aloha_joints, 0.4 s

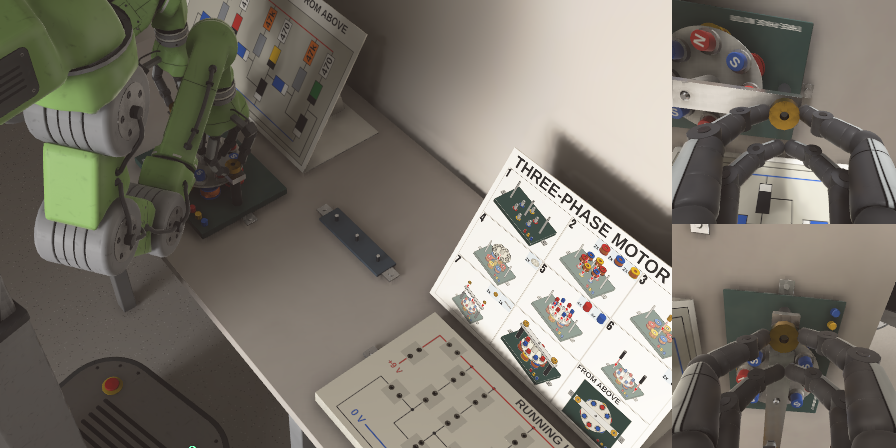R joints -22 -24 59 80 114 154 -37, 404 -65 898, 0 0 -100, -99 11 0, 22, tips 18 -19 147, 18 19 146, -18 7 142, -18 -7 142. L joints -13 -22 75 54 128 137 45, 465 106 897, 0 0 -100, 13 99 0, 24, tips 19 20 146, 18 -20 146, -18 -7 143, -18 8 143. Torso joints 736. Base. Camera -352 -910 2005, 52 41 -75, 62 -78 0
[-0.234, -0.380, 1.303, 0.945, 2.242, 2.385, 0.777, 0.19, 0.019, 0.020, 0.146, 0.018, -0.020, 0.146, -0.018, -0.007, 0.143, -0.018, 0.008, 0.143, -0.391, -0.419, 1.030, 1.403, 1.996, 2.694, -0.639, 0.17, 0.018, -0.019, 0.147, 0.018, 0.019, 0.146, -0.018, 0.007, 0.142, -0.018, -0.007, 0.142, 0.736, 0.000, 0.000, 0.000]

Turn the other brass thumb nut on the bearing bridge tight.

[-0.272, -0.464, 1.451, 0.832, 2.311, 2.284, -0.054, 0.07, 0.018, 0.010, 0.143, 0.018, -0.006, 0.141, -0.018, -0.005, 0.142, -0.018, 0.006, 0.142, -0.358, -0.286, 0.846, 1.505, 1.829, 2.874, 0.107, 0.06, 0.018, -0.013, 0.145, 0.018, 0.012, 0.144, -0.018, 0.013, 0.145, -0.018, -0.013, 0.145, 0.735, 0.000, 0.000, 0.000]
